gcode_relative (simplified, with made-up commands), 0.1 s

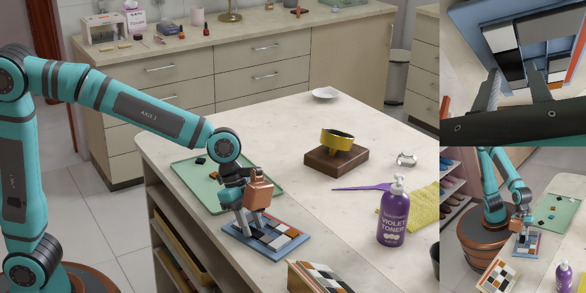R 428 -553 30, 1 -44 -90, 100 1 0, 35. Camera -371 -1311 849, 60 65 -47, 73 -69 -3

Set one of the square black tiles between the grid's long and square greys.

G91 G1 X1.4 Y1.8 Z5.3 A0.1 B0.2 C0.5 S34.9
